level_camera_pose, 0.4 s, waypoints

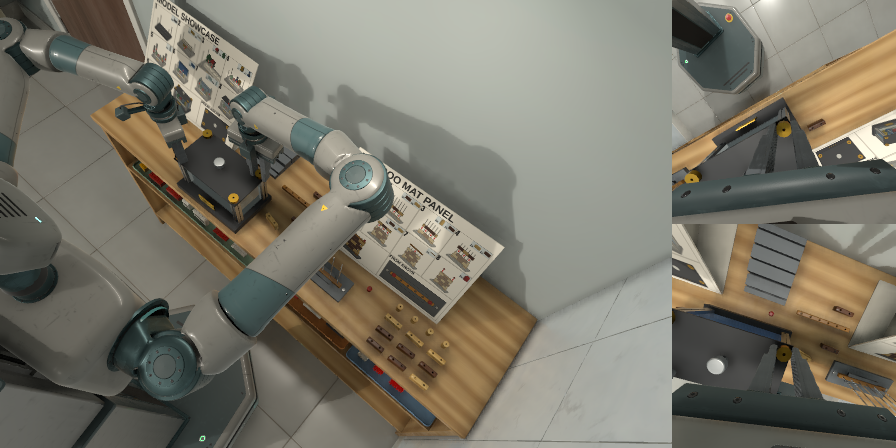R -120 992 637, 0 100 0, 87 0 -48, 25. L -336 992 686, 0 100 0, -49 0 87, 24. Base. Camera 1141, 8 89 44, 100 -9 0
R470748409500600500587500452025 L416748421500600500451500587024 B500500500

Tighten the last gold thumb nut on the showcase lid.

R470748409501600500503500400018 L416748421500600500400500502039
